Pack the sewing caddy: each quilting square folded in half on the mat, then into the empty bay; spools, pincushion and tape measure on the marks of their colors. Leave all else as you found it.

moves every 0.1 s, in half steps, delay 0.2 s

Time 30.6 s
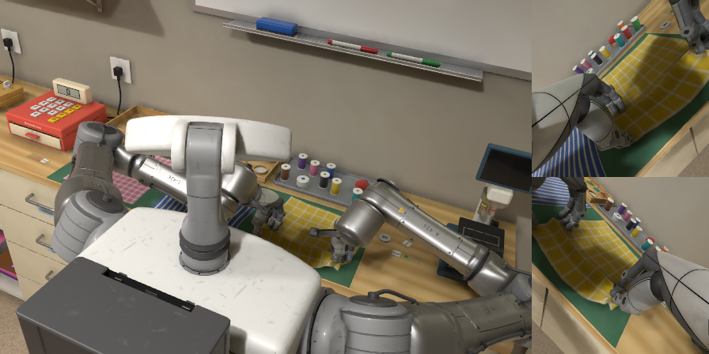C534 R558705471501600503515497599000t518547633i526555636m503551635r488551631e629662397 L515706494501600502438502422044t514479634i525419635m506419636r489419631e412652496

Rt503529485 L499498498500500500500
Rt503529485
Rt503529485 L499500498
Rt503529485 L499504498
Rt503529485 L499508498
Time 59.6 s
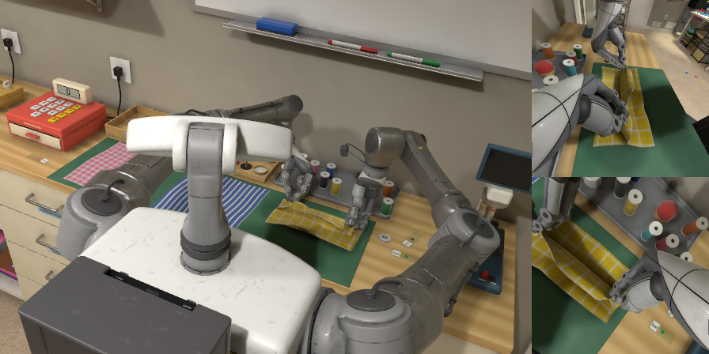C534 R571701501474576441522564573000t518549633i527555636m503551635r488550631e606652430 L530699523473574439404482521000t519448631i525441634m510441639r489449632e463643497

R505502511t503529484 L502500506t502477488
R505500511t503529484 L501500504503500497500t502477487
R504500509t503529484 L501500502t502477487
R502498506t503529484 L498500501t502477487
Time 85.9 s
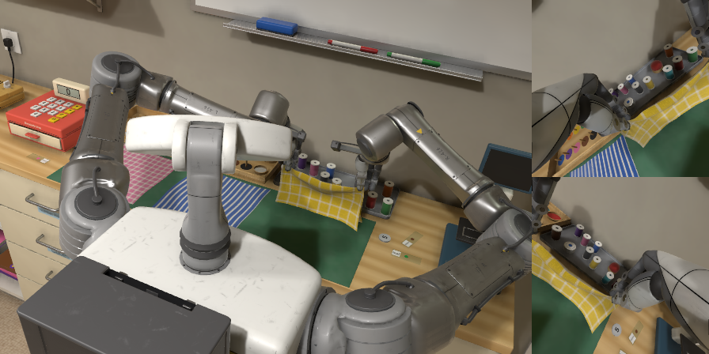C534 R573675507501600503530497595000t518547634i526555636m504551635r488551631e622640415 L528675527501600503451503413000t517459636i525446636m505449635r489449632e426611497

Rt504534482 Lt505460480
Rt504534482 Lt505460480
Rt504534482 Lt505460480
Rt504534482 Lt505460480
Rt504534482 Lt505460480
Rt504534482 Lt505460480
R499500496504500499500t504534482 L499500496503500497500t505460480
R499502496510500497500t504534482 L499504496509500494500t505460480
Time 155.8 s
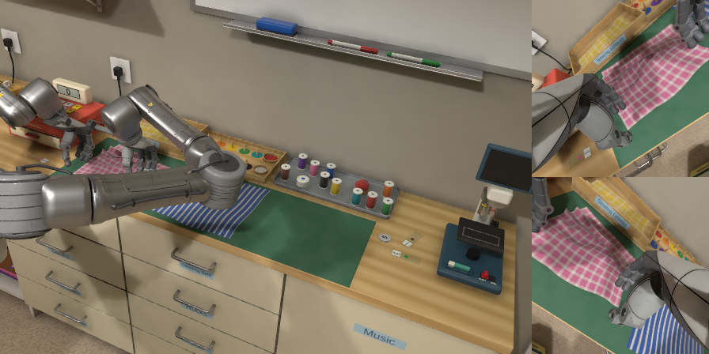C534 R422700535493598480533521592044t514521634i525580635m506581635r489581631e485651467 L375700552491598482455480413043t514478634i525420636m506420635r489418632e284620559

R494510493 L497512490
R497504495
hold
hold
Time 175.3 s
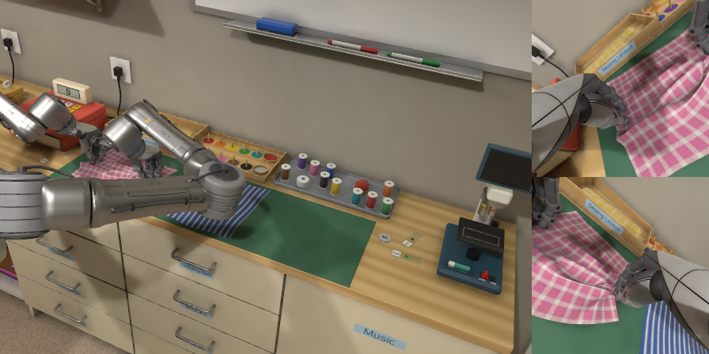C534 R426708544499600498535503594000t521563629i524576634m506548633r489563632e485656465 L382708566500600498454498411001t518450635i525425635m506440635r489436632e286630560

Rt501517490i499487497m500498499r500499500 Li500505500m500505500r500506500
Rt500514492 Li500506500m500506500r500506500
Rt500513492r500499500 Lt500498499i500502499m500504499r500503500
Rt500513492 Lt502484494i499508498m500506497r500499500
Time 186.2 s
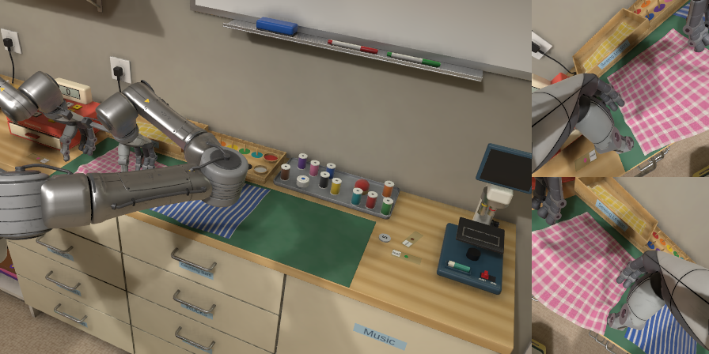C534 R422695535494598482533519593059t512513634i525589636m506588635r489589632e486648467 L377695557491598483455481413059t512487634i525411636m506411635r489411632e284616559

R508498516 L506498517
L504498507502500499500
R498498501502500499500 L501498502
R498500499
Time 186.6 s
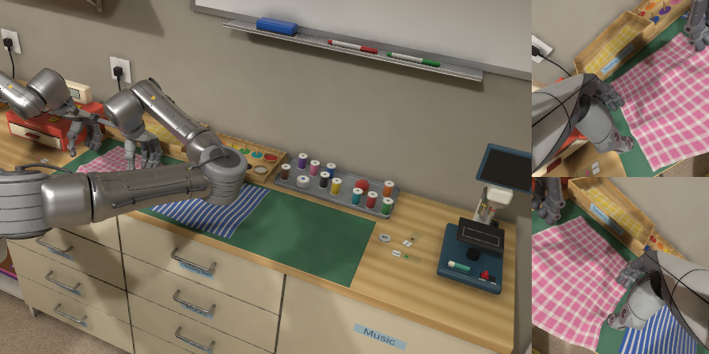C534 R424695539494598483533518593059t512513634i525589636m506588635r489589632e486647468 L379695561492598484454482413059t512487634i525411636m506411635r489411632e285617559

hold
hold
hold
R502500499500502500500 L502500499
R504504501500504500500 L505504503
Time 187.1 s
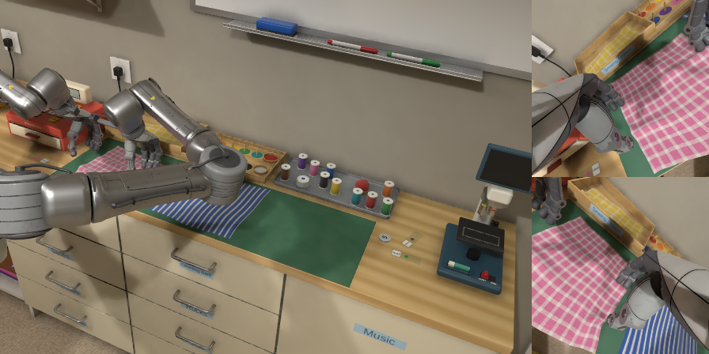C534 R424695539494598483533518593059t512513634i525589636m506588635r489589632e486648468 L379695561492598484455482413059t512487634i525411636m506411635r489411632e285617559

R507510502500506500500 L507510504500502500500
R509516504500506500500 L509516504
R511518503500506500500 L510518506502502499500e517514504
R509520502502506499500e497520497 L509520504e513512503
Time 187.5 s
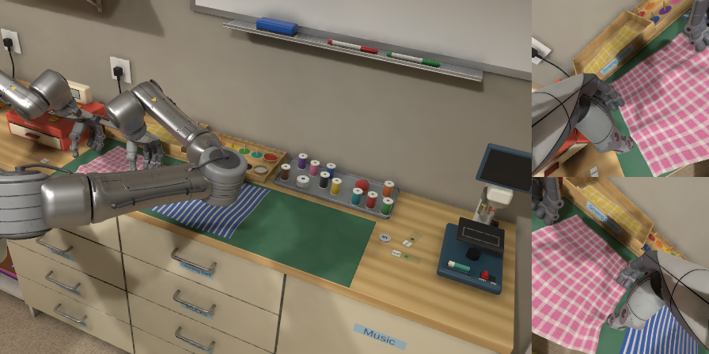C534 R426697540493598483536518592059t512513634i525589636m506588635r489589632e486649467 L381697562492598484454482413059t512487634i525411636m506411635r489411632e287619559

R504522501 L507524502
R502526499500502500500 L502526499
R502522499 L500522500
R499520498 L499520498
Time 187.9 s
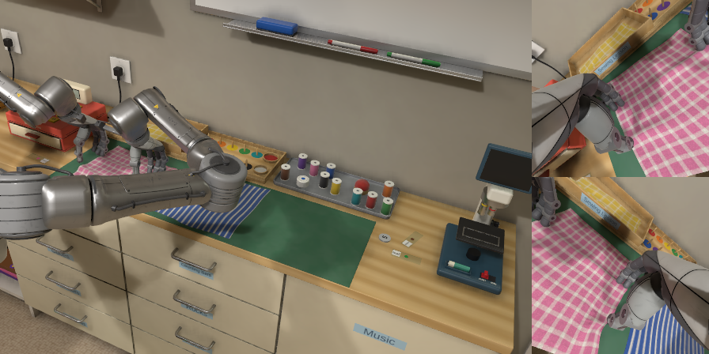C534 R427703541493598484539518590059t512513634i525589636m506588635r489589632e485652466 L383703563491598485453483413059t512487634i525411636m506411635r489411632e289622560

R498516499 L499516498
R499510498 L498512499
R499504498
hold
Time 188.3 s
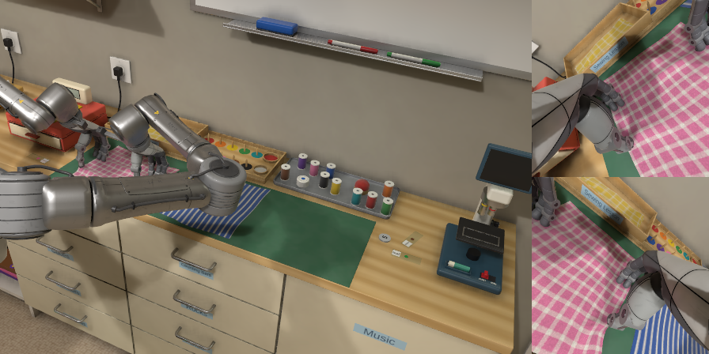C534 R427706541493598484539518590059t512513634i525589635m507588635r489589632e485654466 L383706564492599485453483413059t512487634i525411636m506411635r489411632e289625560

Rm500501500
hold
Li500500499
R497502495 L497502495
R496502493 L496502493
R495502487 L493500487
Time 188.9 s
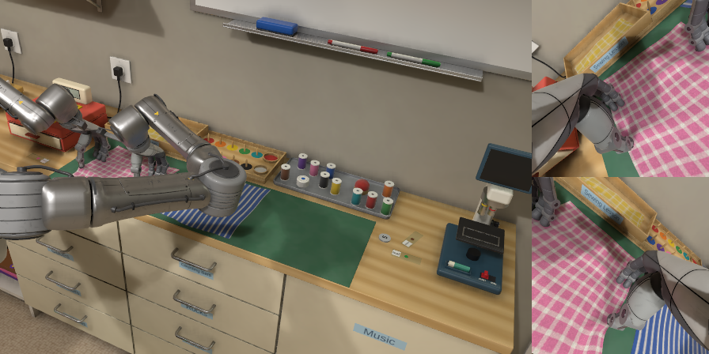C534 R427706541493599485539517591059t512513634i525589635m506589635r489589632e485654466 L383706563492599485453483413060t512487634i525411635m506411635r489411632e289625560

R492502484 L490500484
R491502480 L489500480i500500501
R488502478i500495500 L491500480
R488502478i500494500 L491500480m500503500
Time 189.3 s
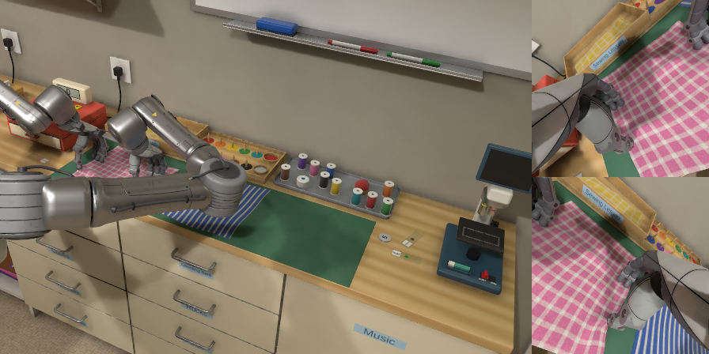C534 R426706538493599485539517591061t512513634i525593635m506589635r489589632e486654465 L381706561492599486453484413060t512487634i525411635m506410635r489411632e288625560

R488502478i500493500 L489502480i500502500m500502500
R491502480i500493500 L489502480498502501500m500500501
R491502480m500499500 L491502480i500504500m500499500e500496500
R492502484 L492502484i500505500
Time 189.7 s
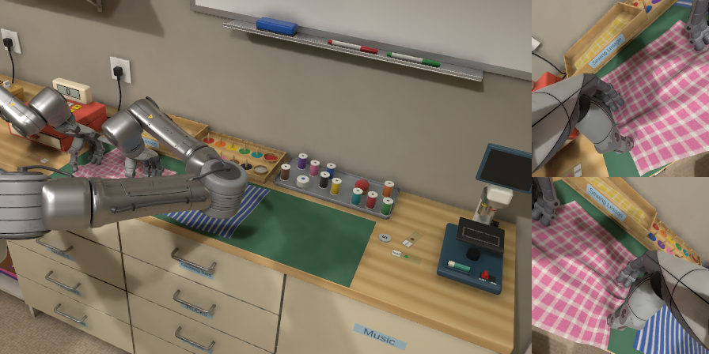C534 R424706535493599485539517591060t512513634i525589635m507590635r489589632e486654464 L379706557492599486453484413061t512487634i525408636m506412635r489411632e287625560

R493502487i500502500 L495502487
Ri500503500m500497500 L496502493i500505500
Rm500496501 Li500506500
hold
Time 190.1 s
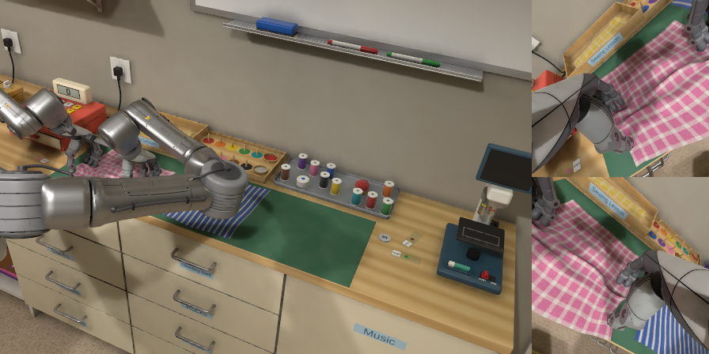C534 R423706532493599485539517590060t512513634i525588635m507591635r489589632e486654464 L379706555492599486453484413061t512487634i525409636m506411635r489411632e287625560

Rm500495501
Rm500495500 Li499505499
R497502497t500501500i500498500m500498500r500498500 Lt500498500i499504500m500502500r500502500
R497498497500500500500t501505500i500495500m500499500r500495500 L499498498500500500500t501495500i500505500m500505500r500505500
R497494497503500497500t501508500i500491500m500501500r500491500 L499492498504500499500t501492500i500505500m500509500r500508500
R499488498505500497500t502510500i500490500r500490500 L500486500505500497500t502490500i500508500m500511500r500510500
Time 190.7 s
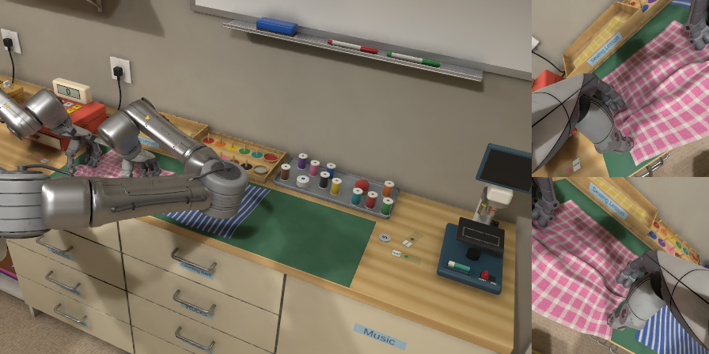C534 R423706532493599485539517591057t513514634i525586635m506589636r489587632e486654464 L378706555492599485453483414055t513485634i525415635m506412635r489413632e287625560

R499484498508500498500t502511500i500489500r500489500 L501484502509500494500t502489500i500510500m500511500r500511500
R499488498512500497500t502510500i500490500r500494500 L501490504511500493500t502490500i500511500m500511500r500511500
R499494498511500495500t501505500i500495500r500494500 L503494505511500495500t501492500i500505500m500505500r500506500
R499498498511498495500t501503500i500496500r500495500 L503498505509500496500t500498500i500504500m500504500r500504500
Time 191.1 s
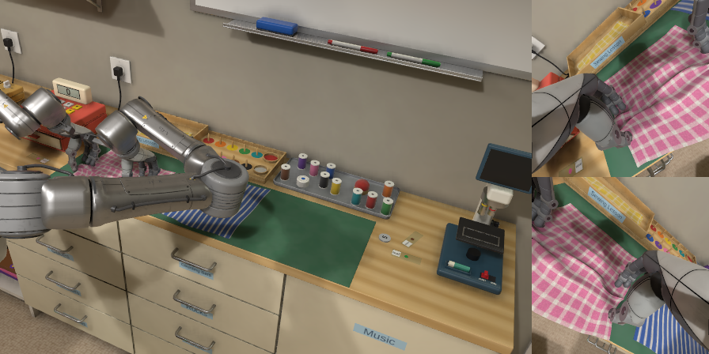C534 R423704533496599491539510591039t515527634i525573635m507590636r489575632e487653463 L379704556496600491452490413031t515473634i525426635m506426635r489426632e285625560

R500498500511496495500m500498500r500501500 L503500505511500495500t500498500
R499498498509494496500t501512497i499492498m500495499 L503500505511500493500t500497499i500504499
R498498499509494496500t500502500i500499500m500497500r500499500 L503500503509500494500t500500501i500501500
R499500498507496496500i500501500m500495500 L501500502505500497500t500499500i500501500
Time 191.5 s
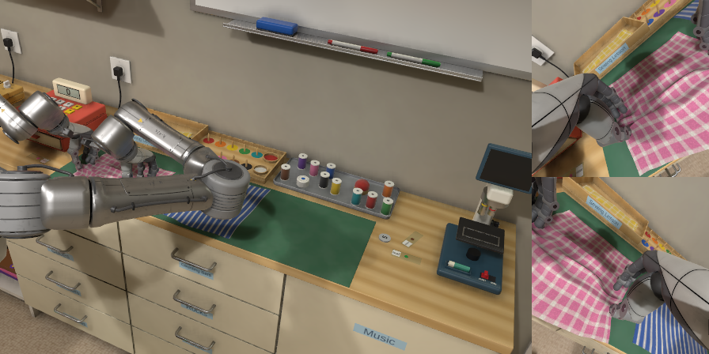C534 R424704533499600498537502593030t515532634i525568635m506588635r489574632e488653462 L380704558500600499452499412023t515469634i525430635m506430635r489429632e285628560

R499500498504498499500m500493500 L501500502504500499500t500494498i500503499m500502499
Rm500490500 Lt500499500i500499500m500500501
R499498498502500499500m500489500 Lm500500501
Rm500490500 Li500498501m500499500
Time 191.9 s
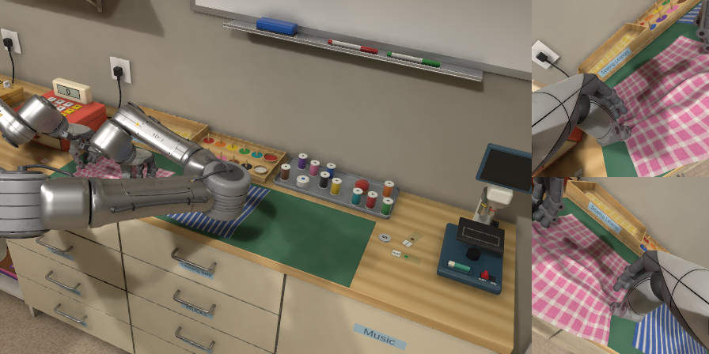C534 R424704533501600502535498594027t515532634i525569635m506582635r489571632e488653461 L381704559501600502452502412018t516466633i525433635m506431635r489429632e285629560

Rt501512497i499494499m500499499
Rt500498500i500502500m500498500r500502500
R498500499 L500500500
R498504499 L501502502
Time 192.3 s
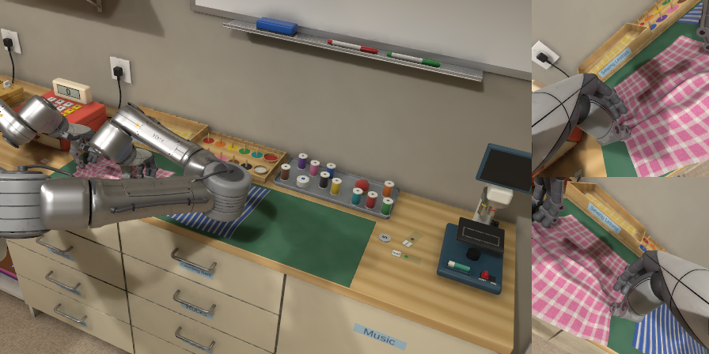C534 R424704533501600503535497593017t516537633i524567635m506573635r489571632e488653461 L381704559501600502452502412022t515468634i525431635m506430635r489429632e285629560

R499508498e498514499 L501506504
R500510500 L503508503
R500510500 L502510501
R498510499 L500512500
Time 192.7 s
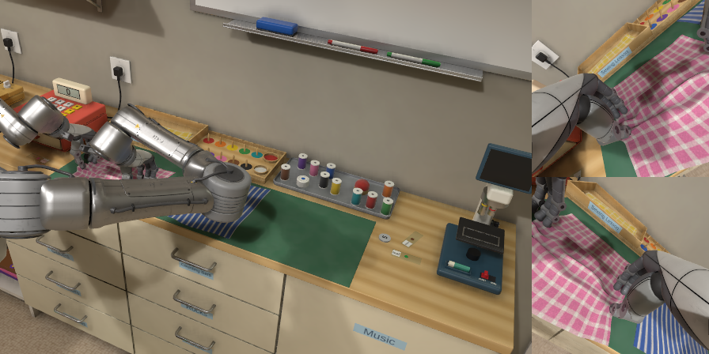C534 R424706533501600502535497593025t515530634i525571635m506571635r489572632e488655460 L381705560501600502452502412021t515468634i525431635m506430635r489429632e286630560

R497508497 L499510498
R498506499 L499506498
L498502499
hold
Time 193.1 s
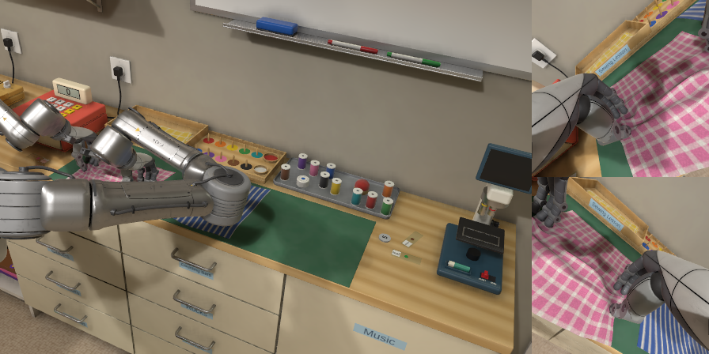C534 R424708533501600503535497593025t515530634i525571635m506571635r489572632e488656460 L381708560501600502452502412021t515468634i525431635m506430635r489429632e286632560

Lt500501500
hold
Rt500502500i500499500m500498500r500497500 Lt500498500i500502500m500501500r500503500
Rt501505500i500496500m500495500r500494500 Lt501496500i500505500m500504500r500506500
Rm500495500 Li500505500
Rt501506500i500496500m500495500r500494499 Lt501495500i500505500m500504500r500506500
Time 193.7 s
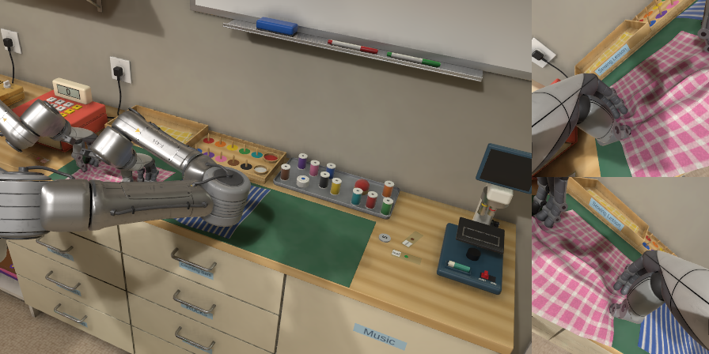C534 R424708533501600502535497594024t515530634i525571635m506570635r489571632e488656460 L381708560501600502452502412020t516467634i525432635m506431635r489431632e286632560

Rt501506500i500496500m500495500r500494500 Lt501495500i500505500m500504500r500506500
R500502500t501506500i500496500m500495500r500494500 Lt501494500i500505500m500504501r500506500
R500502500t501508499i500496500m500495500r500495500 Lt501493500i500506500m500504501r500506499
Rt501503499i500495500m500495500r500494500 Lt501492499i500506500m500505500r500506499
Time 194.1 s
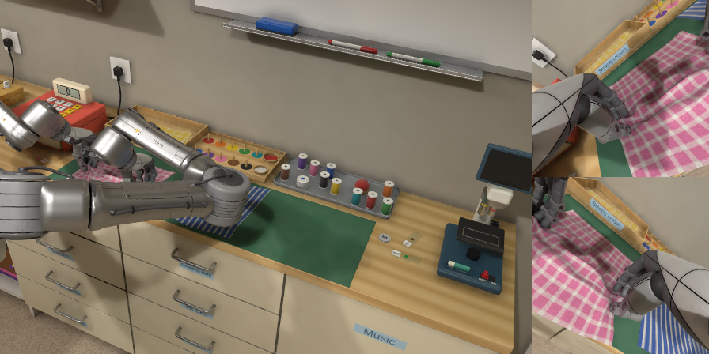C534 R424708533501600502535497594016t515533635i525565635m506564635r489563632e488656460 L381708560501600502452502412012t516465635i525438636m506436635r489439632e286632560

Ri500495500m500495500r500494500 Lt502491499i500506500m500506500r500506500
Ri500495500m500494500r500494500 Lt502491499i500506499m500506500
Ri500495500m500494500r500494500 Lt501492499i500505498m500506499r500504500
Ri500495500m500494500 Lt502491499i500504499m500506499
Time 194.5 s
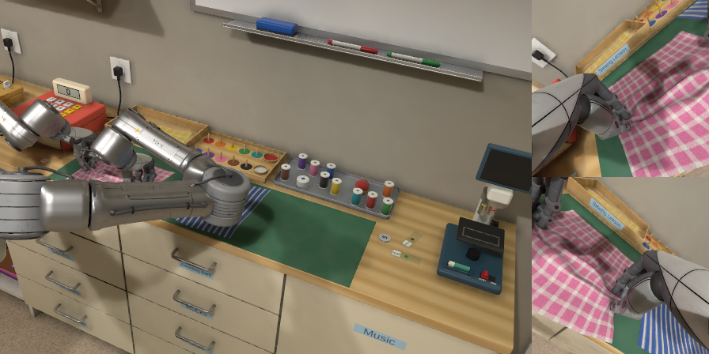C534 R424708533501600502535497594007t516534635i525559635m506557636r489555632e488656460 L381708560501600502452502412000t517461636i525445636m506443636r489447632e286632560

Ri500495500 Lt502488496i498505498m500503498
Ri500495499m500498499 Lt503475490i496512495m499507496
Rt502516496i498493497m500494497 Lt505462482i494519491m499511494
Rt503529490i497487494m499491495 Lt506458480i494521490m499512494
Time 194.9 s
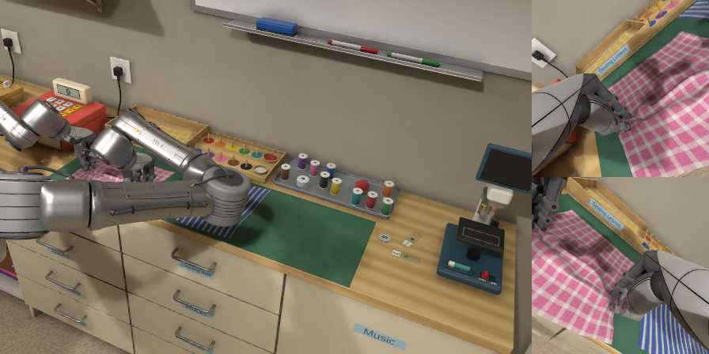C534 R424708533501600503535497594004t516534635i525554636m507554637r489551632e488656460 L381708560501600502452502412000t517460636i525446636m507444636r489449631e286632560

Rt505538483i496484491m499488493 Lt505460480
Rt504534484m498489494 Lt505461481
Rt504533484i495484492 Lt505462481
Rt504533484i496482491 Lt505462481
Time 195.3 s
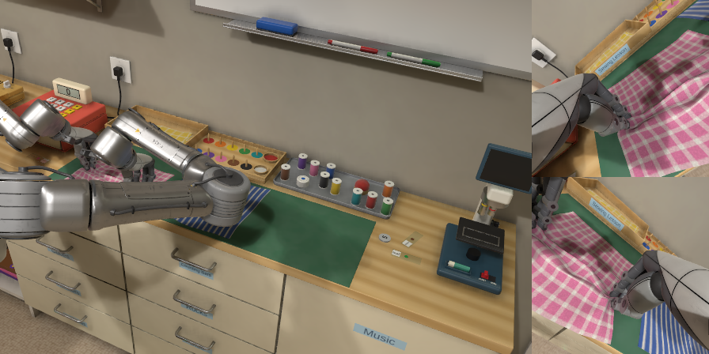C534 R424708533501600503535497594000t517540634i525552634m508552635r489551632e488656460 L381708560501600502452502412000t517457635i527446636m506446635r489449631e286632560

Rt504533484 Lt505462481
Rt504533484 Lt505462481
Rt504533484 Lt505462481
Rt504533484 Lt505462481
Rt504533484 Lt505462481
Rt504533484 Lt505462481
Rt504533484 Lt505462481
Rt504533484 Lt505462481
Rt504533484 Lt505462481
Rt504533484 Lt505462481
Rt504533484 Lt505462481
Rt504533484 Lt505462481
R500494500500498500500t504533484 L500494500502500499500t505462481e506496498
R501484502502498499500t504533484 L500486500503500497500t505462481e500486500
R502474508504498499500t504533484 L501474502503500497500t505462481e501484498
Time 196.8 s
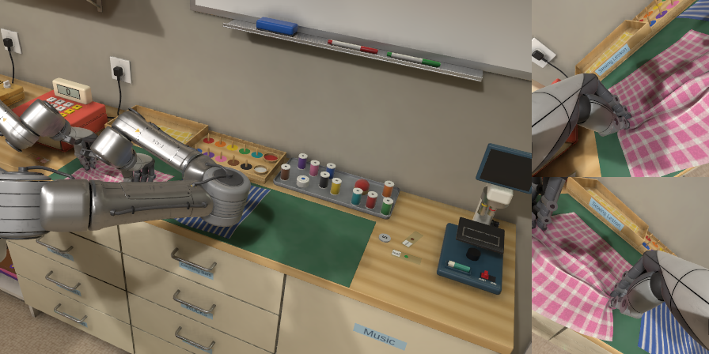C534 R424707533501600503535497594000t517541634i524552635m508552635r489551632e488656460 L381707560501600503452503412000t517457635i527446636m505446635r489449631e286631560

R505466513506496498500t504533484 L501464502505500497500t505462481
R508466516505496497500t504533484 L502466506505500497500t505462481
R510468522507496496500t504533484 L504470509507500496500t505462481
R511474526508496498500t504534484 L505474513507502496500t505462481
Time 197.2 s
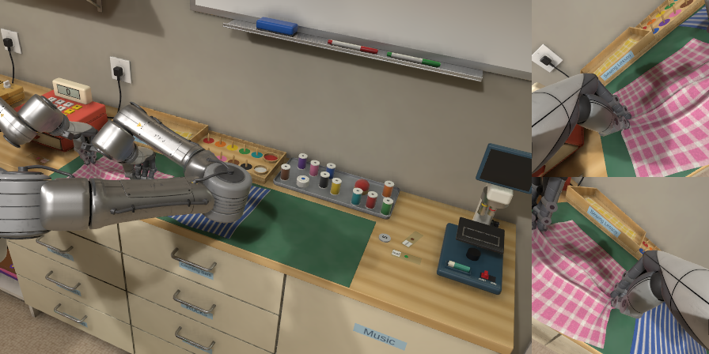C534 R425702536502600506533494594000t517541634i524552635m508552635r489551632e489652460 L382701561504600506452507413000t517457635i527446636m505446635r489449631e285628560

R513478526508498498500t504534484 L505478513505502497500t505462481
R510484522506498498500t504534484 L505484511504502499500t505462481
R506490515504498499500t504534484i495481491 L504490507504502499500t505462481
R504494507t504534484 L501494504t505462481
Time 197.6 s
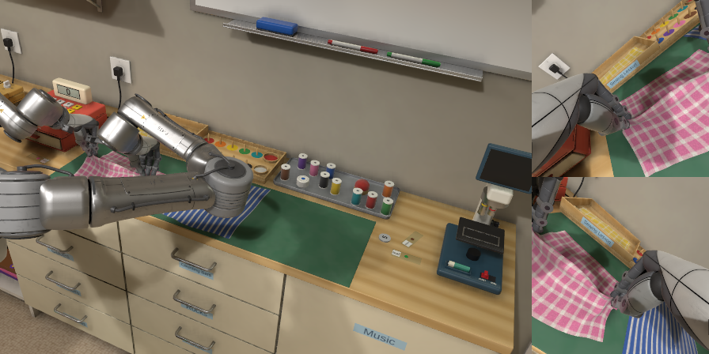C534 R428697542504599511530489595000t517541634i524552635m509552636r489551632e489650461 L383697564505599509451511413000t517456635i527446636m505446635r489449631e284626560

Rt504534484 Lt505462481
Rt504534484 Lt505462481
Rt504535483 Lt505462481
Rt504535483 Lt505462481
Rt504535483 Lt505462481
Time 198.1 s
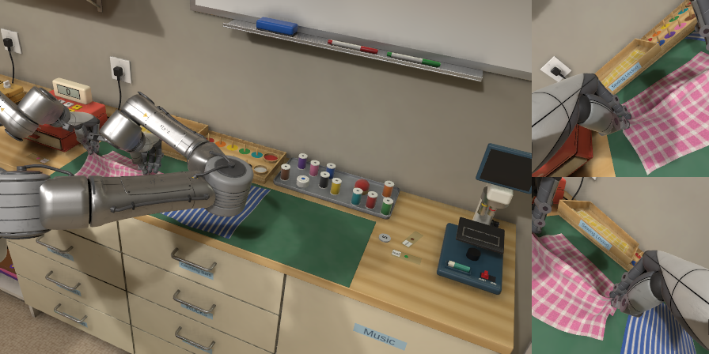C534 R428697543504599511530488595000t517541634i526551635m509552636r489551632e489649460 L383697565506599510451512414000t517456635i527446636m505446635r489449631e284626560

Rt504534483 Lt505462481
Rt504534483 Lt505462481
Rt504534483 Lt505462481
Rt504534483 Lt505462481
Rt504534483 Lt505462481
Rt504534483 Lt505462481
Rt504534483 Lt505462481
Rt504534483 Lt505462481
Rt504534483 Lt505462481
Rt504534483 Lt505462481
Rt504534483 Lt505462481
Rt504534483 Lt505462481
Rt504534483 Lt505462481
Rt504534483 Lt505462481
Rt504534483 Lt505462481
Rt504534483 Lt505462481
Rt504534483 Lt505462481
Rt504534483 Lt505462481
Rt504534483 Lt505462481
Rt504534483 Lt505462481
Rt504534483 Lt505462481
Rt504534483 Lt505462481
Rt504534483 Lt505462481
Rt504534483 Lt505462481
Rt504534483 Lt505462481
Rt504534483 Lt505462481
Rt504534483 Lt505462481
Rt504534483 Lt505462481
Rt504534483 Lt505462481
Rt504534483 Lt505462481
Rt504534483 Lt505462481
Rt504534483 Lt505462481
Rt504534483 Lt505462481
Rt504534483 Lt505462481
Rt504534483 Lt505462481
Rt504534483 Lt505462481
Rt504534483 Lt505462481
Rt504534483 Lt505462481
Rt504534483 Lt505462481
Rt504534483 Lt505462481
Rt504534483 Lt505462481
Rt504534483 Lt505462481
Rt504534483 Lt505462481
Rt504534483 Lt505462481
Rt504534483 Lt505462481
Rt504534483 Lt505462481
Rt504534483 Lt505462481
Rt504534483 Lt505462481
Rt504534483 Lt505462481
Rt504534483 Lt505462481
Rt504534483 Lt505462481
Rt504534483 Lt505462481
Rt504534483 Lt505462481
Rt504534483 Lt505462481
Rt504534483 Lt505462481
R498494499502500499500t504534483 L499494498t505462481
R501486502t504534483 L500486500501500498500t505462481
R503476505504500499500t504534483 L499476502503500497500t505462481
R505464511506500498500t504534483 L500464508505500497500t505462481e499478496
R506456517508500498500t504534483 L504456514507500496500t505462481
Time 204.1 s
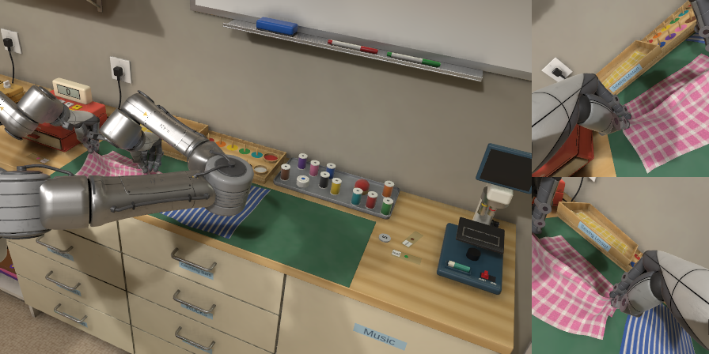C534 R429693544504599513530486594000t517541634i526551635m509552636r489551632e489648460 L384693566507599512451514414000t517456635i527446636m505446635r489449631e283625560

R510452524508500498500t504534483 L505454519507500496500t505462481
R514454529510500497500t504535483 L508454525509498496500t505462481
R515458533511500495500t504535483 L509458529509498496500t505462481
R518464537509500496500t504535483 L513462534509500496500t505462481
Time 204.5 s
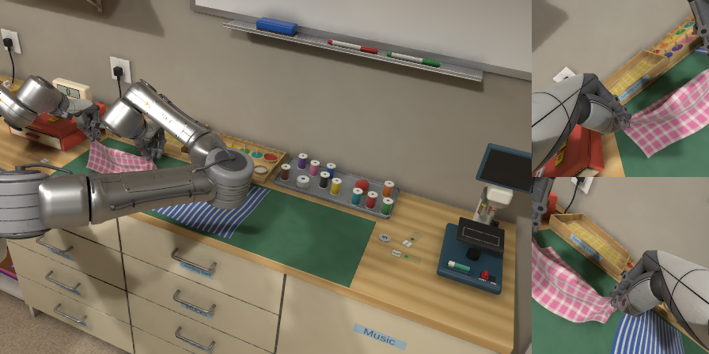C534 R431685549506598519530481594000t517541634i526551635m509552636r489551632e490643461 L385685570510598517452520415000t517456635i527446636m505446635r489449631e283620559

R519466541510500497500t504535483 L514466540509500496500t505462481e504492499
R519470541510500497500t504535483 L517472541509500494500t505462481e504490499
R518476539510500497500t504535483 L517478541509500494500t505462481e506498500
R515482535510500497500t504535483 L514482538507500496500t505462481
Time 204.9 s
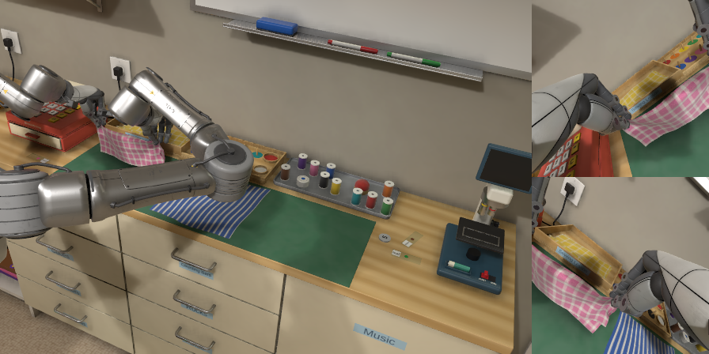C534 R436678558508597525529474592000t517541634i526551635m509552636r489551632e489641463 L389678578513596523453526416000t517456635i527446636m505446635r489449631e283617558

R511488526t504535483 L511486528505500497500t505462481
R506492517504500499500t504535483 L508492516t505462481
Rt504535483 L502496508t505462481
Rt504535483 L500498500502500499500t505462481
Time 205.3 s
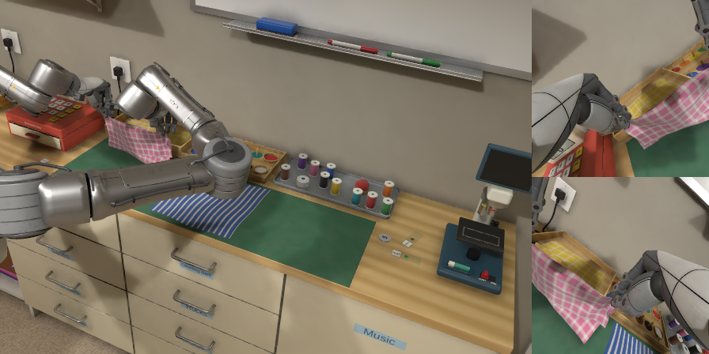C534 R438675565509595529529470591000t517541634i526551635m509552636r489551632e488641464 L392675585515595526453530417000t517456635i527446636m505446635r489449631e284617559

Rt504535483 Lt505462481
R499498498t504535483 Lt505462481
Rt504535483 L498498499t505462481
Rt504535483 Lt505462481
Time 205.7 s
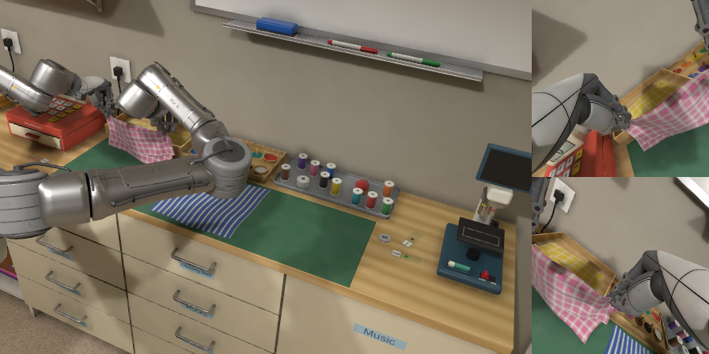C534 R438675565509595529529469591000t517541634i526551635m509552636r489551632e488641464 L392675586515595527453531417000t517456635i527446636m505446635r489449631e284617559

Rt504535483 Lt505462481
Rt504535483 Lt505462481
Rt504535483 Lt505462481
Rt504535483 Lt505462481
Rt504535483 Lt505462481
Rt504535483 Lt505462481
Rt504535483 Lt505462481
Rt504535483 Lt505462481
Rt504535483 Lt505462481
Rt504535483 Lt505462481
Rt504535483 Lt505462481
Rt504535483 Lt505462481
Rt504535483 Lt505462481
Rt504535483 Lt505462481
Rt504535483 Lt505462481
Rt504535483 Lt505462481
Rt504535483 Lt505462481
Rt504535483 Lt505462481
Rt504535483 Lt505462481
Rt504535483 Lt505462481
Rt504535483 Lt505462481
Rt504535483 Lt505462481
Rt504535483 Lt505462481
Rt504535483 Lt505462481
Rt504535483 Lt505462481
Rt504535483 Lt505462481
Rt504535483 Lt505462481
Rt504535483 Lt505462481
Rt504535483 Lt505462481
Rt504535483 Lt505462481
Rt504535483 Lt505462481
Rt504535483 Lt505462481
Rt504535483 Lt505462481
Rt504535483 Lt505462481
Rt504535483 Lt505462480
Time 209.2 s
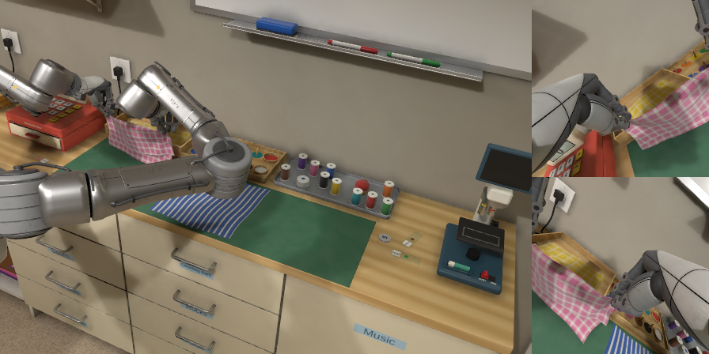C534 R439675565509595529529469591000t517541634i526551635m509552636r489551632e488641464 L392675586515595527453531417000t517456635i527446636m505446635r489449631e284617559

Rt504535483 Lt505462480
Rt504535483 Lt505462481
Rt504535483 Lt505462481
Rt504535483 Lt505462481
Rt504535483 Lt505462480
Rt504535483 Lt505462480
Rt504535483 Lt505462481
Rt504535483 Lt505462481
Rt504535483 Lt505462481
Rt504535483 Lt505462480
Rt504535483 Lt505462480
Rt504535483 Lt505462480
Rt504535483 Lt505462481
Rt504535483 Lt505462481
Rt504535483 Lt505462481
Rt504535483 Lt505462480
Rt504535483 Lt505462480
Rt504535483 Lt505462481
Rt504535483 Lt505462481
Rt504535483 Lt505462481
Rt504535483 Lt505462480
Rt504535483 Lt505462480
Rt504535483 Lt505462481
Rt504535483 Lt505462481
Rt504535483 Lt505462481
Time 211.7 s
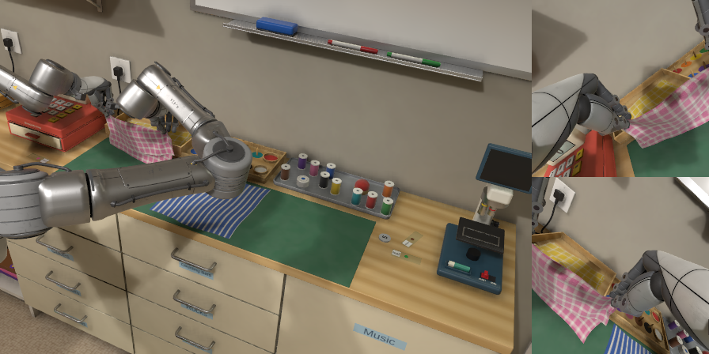C534 R439675565509595529529469591000t517541634i526551635m509552636r489551632e488641464 L392675586515595527453531417000t517456635i527446636m505446635r489449631e284617559

Rt504535483 Lt505462480
Rt504535483 Lt505462480
Rt504535483 Lt505462481
Rt504535483 Lt505462481
Rt504535483 Lt505462481
Rt504535483 Lt505462480
Rt504535483 Lt505462480
Rt504535483 Lt505462481
Rt504535483 Lt505462481
Rt504535483 Lt505462481
Rt504535483 Lt505462480
Rt504535483 Lt505462480
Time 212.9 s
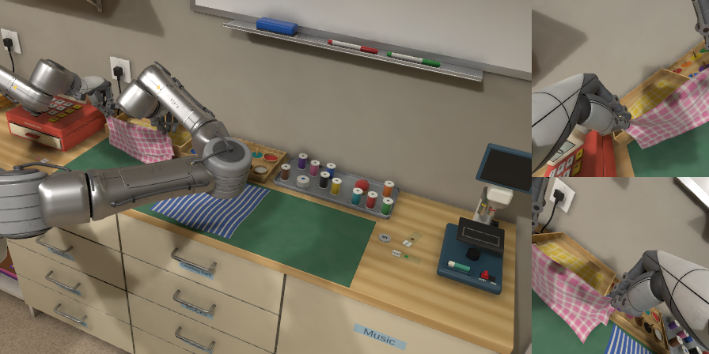C534 R439675565509595529529469591000t517541634i526551635m509552636r489551632e488641464 L392675586515595527453531417000t517456635i527446636m505446635r489449631e284617559

Rt504535483 Lt505462481
R500496500t504535483 L500496500t505462481
R501490504t504535483 L501492502t505462481
R503482510t504535483 L504488507t505462480
R506476517t504535483 L506484515t505462480
R510478524t504535483 L507484521t505462481
